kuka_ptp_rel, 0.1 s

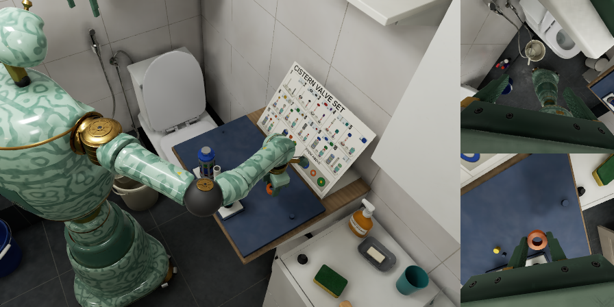R joints 91 97 -100 88 -117 92 4, 309 -632 105, 1 -1 -100, -64 -76 0, 37. L joints 135 38 -112 84 162 -122 83, 478 246 392, 0 0 -100, 0 -100 0, 110. Torso joints 420. Base. Camera -319 -826 1115, 53 30 -79, 50 -87 1

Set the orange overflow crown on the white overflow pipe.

R: PTP_REL {A1 0.04, A2 1.87, A3 2.47, A4 5.24, A5 -1.76, A6 3.40, A7 1.87}
R: GRIP(32.1)
